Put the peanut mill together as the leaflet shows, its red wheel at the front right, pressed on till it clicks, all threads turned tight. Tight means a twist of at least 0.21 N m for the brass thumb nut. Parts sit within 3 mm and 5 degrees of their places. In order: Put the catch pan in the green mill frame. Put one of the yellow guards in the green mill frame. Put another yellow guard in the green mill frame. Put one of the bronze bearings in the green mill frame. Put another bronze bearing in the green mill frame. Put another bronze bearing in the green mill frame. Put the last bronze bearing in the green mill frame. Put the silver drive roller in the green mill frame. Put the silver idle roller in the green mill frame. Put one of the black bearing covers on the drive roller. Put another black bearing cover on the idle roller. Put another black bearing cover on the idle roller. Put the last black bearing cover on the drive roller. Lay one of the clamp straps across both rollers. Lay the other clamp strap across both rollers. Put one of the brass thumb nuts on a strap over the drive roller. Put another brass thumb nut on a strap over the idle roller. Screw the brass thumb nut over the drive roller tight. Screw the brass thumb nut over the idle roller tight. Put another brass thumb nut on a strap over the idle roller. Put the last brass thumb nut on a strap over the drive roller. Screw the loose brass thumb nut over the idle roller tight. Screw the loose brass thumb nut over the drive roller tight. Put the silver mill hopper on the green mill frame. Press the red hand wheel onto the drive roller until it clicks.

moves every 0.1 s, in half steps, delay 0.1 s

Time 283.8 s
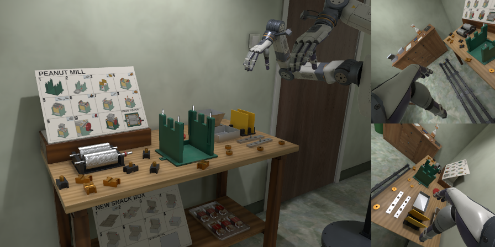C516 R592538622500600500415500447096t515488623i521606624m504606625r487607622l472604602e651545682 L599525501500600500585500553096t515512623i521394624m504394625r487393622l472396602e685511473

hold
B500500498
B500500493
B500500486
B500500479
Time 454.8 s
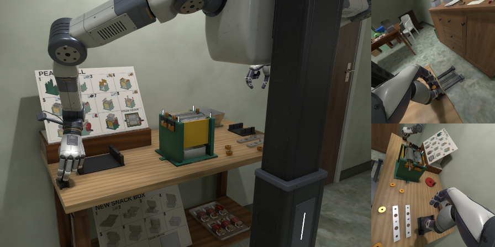C516 R586556598499600500400499504039t515520624i523573625m506573625r490541566l478539559e667472553 L402614475478597490458500591005t515463623i524443625m507442624r490460561l479461555e424507456

L500472500t502488496i498507498m499506498l500500498e489474490
L500462500t502490497i498506498r500499497l500499498e486468489
L499462498t502491497m499505498l500499498
L499474498t502491497
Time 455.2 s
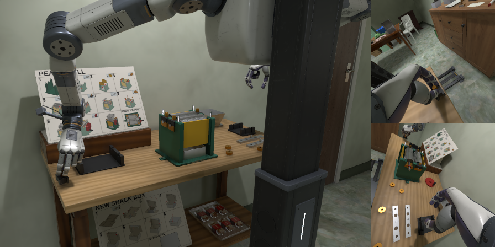C516 R586556598500600500400500504039t515520624i523573625m506573625r490541566l478539559e667472553 L402609475478597490458500591006t515463624i523443625m506442625r490459558l479460553e423503454

Lt501492498i499506498m500503499r499499498l500499499
Ll500499499
Li499505498r499499499
L501500502t501493497r500498499l500499499
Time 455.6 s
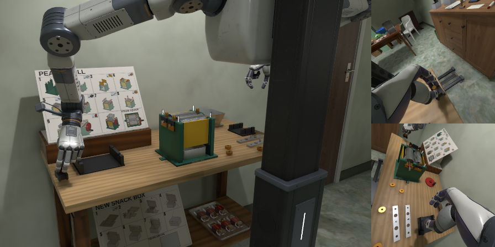C516 R586556598500600500400500504039t515520624i523573625m506573625r490541566l478539559e667472553 L402606475478597490458500591006t515464624i523443625m506442625r490458556l478459551e422501453

Lt501494498
Li499504498m500502499
Lt501492497i499505498m500503498
L501498502t501491497
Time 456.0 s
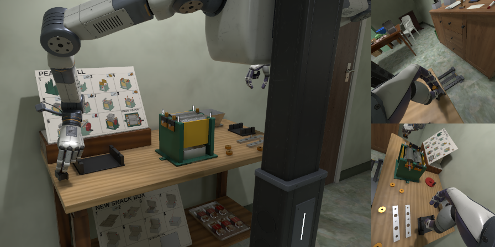C516 R586556598499600500400499504039t515520624i523573625m506573625r490541566l478539559e667472553 L402606475478597490458500591006t515464624i523443625m506442624r490457556l478458551e422501453

Lt502489496i499506498m500504498
Lt502487496i499508498m500505498
Lt502486495i499508497m500506498
Li498509496
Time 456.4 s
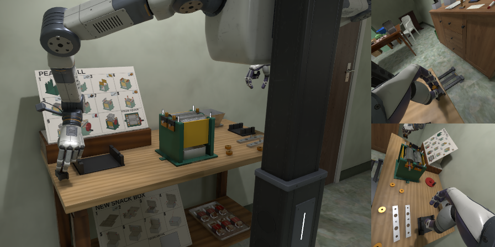C516 R586556598500600500400499504039t515520624i523573625m506573625r490541566l478539559e667472553 L402606475478597490458500591005t515463623i524443625m506442624r490457556l478458550e422501453

L504494505500494500500t501487496i498509497
L514484516499486498500
L529468535499472498500t501488496i498508497
L544452555500458500500t502489497m500505498
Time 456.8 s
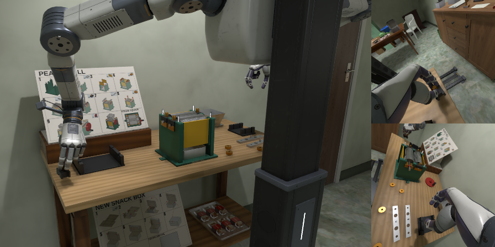C516 R586556598500600500400500504039t515520624i523573625m506573625r490541566l478539559e667472553 L404604477479597488452500588005t515463624i524444625m506442625r490457556l478458550e422501453

L558436570500446500500t502491497i499506498m500504498
L567426580499436498500
L573418588501428497500t502489497e495476513
L573416588501426497500i498507497m500505498e493472510
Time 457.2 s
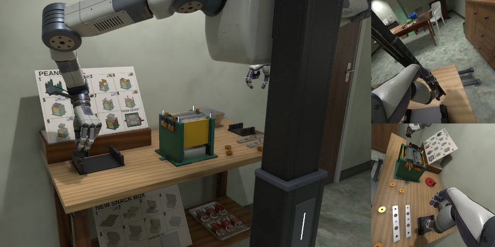C516 R586556598500600500400500504039t515520624i523573625m506573625r490541566l478539559e667472553 L418589493486597480419500558006t516463624i524443625m506442625r490457556l478458550e421497456

L573416590501426497500t501490497m500504498e494474505
L575420589499426498500t501492497e495478498
L580424589501426497500t501493497i499505498e495480494
L584430589502424499500m500503499e494480487
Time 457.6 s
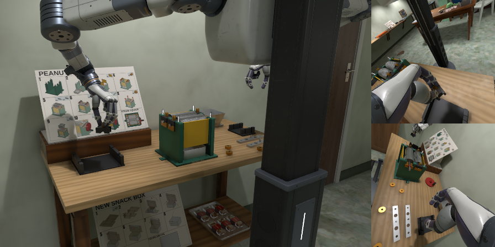C516 R586556598500600500400500504039t515520624i523573625m506573625r490541566l478539559e667472553 L434573511498597477401501512006t515464624i523444625m506442624r490457556l478458550e420492457

L590442589502424499500t501490497i499506498m500504499e496488491
L597452588502424499500t502485495i498508497m500506498e497490493
L603464587502424499500t502483495i498509497m500507497e498492496
L609476585504424498500t502485495e499492503
